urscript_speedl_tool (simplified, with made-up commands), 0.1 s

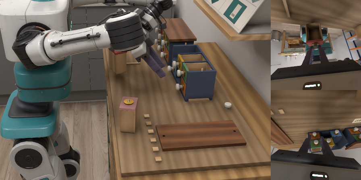R 106 585 1135, 57 80 19, 0 -23 97, 42. L -61 550 1299, -72 57 -39, 48 0 -88, 24. Base. Camera 724, 1 51 86, 100 -2 0

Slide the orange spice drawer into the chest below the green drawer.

right: speedl(in_tool([-0.061, -0.024, -0.096, -0.19, 0.12, -0.15]), a=5)
right: rq_move(172)
left: speedl(in_tool([0.000, 0.000, 0.000, 0.00, 0.00, 0.00]), a=5)
left: rq_move(255)
set_base([0.000, 0.000, 0.00])
